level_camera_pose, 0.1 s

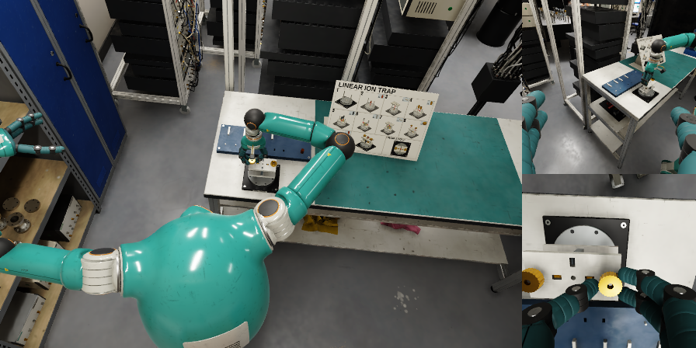R 27 1151 839, 0 100 1, -100 0 0, 19, tips 0 -19 146, 12 17 147, -12 17 147. L -562 822 667, 71 34 61, 66 -2 -75, 126, tips 0 75 145, 12 -74 147, -12 -74 147. Base. Camera 1272, 4 83 56, 100 -5 0
R507788460500600501400500500019t500500500i500500500m500500500 L359705417571534561566498425126t500500500i500500500m500500500 B500500500

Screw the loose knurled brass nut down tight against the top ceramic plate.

R507788460500600501409501458024t500498500i500502500m500504500
